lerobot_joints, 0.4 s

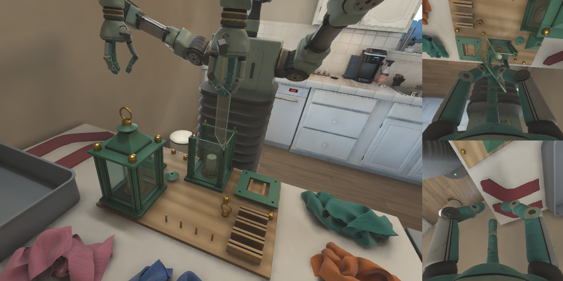R joints 145 66 -123 115 -107 122 -121, 370 -372 360, 0 0 -100, 55 -83 0, 34, tips 0 -25 146, 22 13 146, -22 13 146. L joints 130 16 -111 95 -82 98 -17, 449 43 377, -1 1 -100, 57 -82 -1, 0, tips 0 9 146, 5 -4 146, -5 -4 145. Torso joints 392. Base. Camera 963 186 530, -83 -27 -50, -36 93 9
{"right_j1.pos": 144.6, "right_j2.pos": 66.5, "right_j3.pos": -122.6, "right_j4.pos": 115.0, "right_j5.pos": -106.7, "right_j6.pos": 122.2, "right_j7.pos": -121.2, "right_grip.pos": 24, "right_thumb_x.pos": 0.0, "right_thumb_y.pos": -24.9, "right_thumb_z.pos": 146.2, "right_index_x.pos": 22.3, "right_index_y.pos": 12.6, "right_index_z.pos": 146.3, "right_middle_x.pos": -21.6, "right_middle_y.pos": 12.9, "right_middle_z.pos": 146.3, "left_j1.pos": 130.0, "left_j2.pos": 16.4, "left_j3.pos": -110.5, "left_j4.pos": 94.7, "left_j5.pos": -81.8, "left_j6.pos": 98.3, "left_j7.pos": -17.0, "left_grip.pos": 0, "left_thumb_x.pos": 0.0, "left_thumb_y.pos": 8.8, "left_thumb_z.pos": 146.1, "left_index_x.pos": 5.0, "left_index_y.pos": -4.2, "left_index_z.pos": 145.7, "left_middle_x.pos": -5.4, "left_middle_y.pos": -4.2, "left_middle_z.pos": 145.5, "t1.pos": 391.8, "forward.pos": 0.0, "left.pos": 0.0, "turn_left.pos": 0.0}

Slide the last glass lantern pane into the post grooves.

{"right_j1.pos": 144.5, "right_j2.pos": 66.4, "right_j3.pos": -122.5, "right_j4.pos": 115.0, "right_j5.pos": -106.6, "right_j6.pos": 122.2, "right_j7.pos": -121.1, "right_grip.pos": 24, "right_thumb_x.pos": 0.0, "right_thumb_y.pos": -24.9, "right_thumb_z.pos": 146.2, "right_index_x.pos": 22.5, "right_index_y.pos": 13.3, "right_index_z.pos": 146.3, "right_middle_x.pos": -21.9, "right_middle_y.pos": 13.0, "right_middle_z.pos": 146.4, "left_j1.pos": 131.6, "left_j2.pos": 8.6, "left_j3.pos": -101.3, "left_j4.pos": 97.6, "left_j5.pos": -79.3, "left_j6.pos": 98.5, "left_j7.pos": -33.3, "left_grip.pos": 16, "left_thumb_x.pos": 0.0, "left_thumb_y.pos": -13.3, "left_thumb_z.pos": 132.5, "left_index_x.pos": -19.2, "left_index_y.pos": 11.0, "left_index_z.pos": 124.0, "left_middle_x.pos": 20.3, "left_middle_y.pos": 11.5, "left_middle_z.pos": 124.3, "t1.pos": 391.8, "forward.pos": 0.0, "left.pos": 0.1, "turn_left.pos": 0.0}
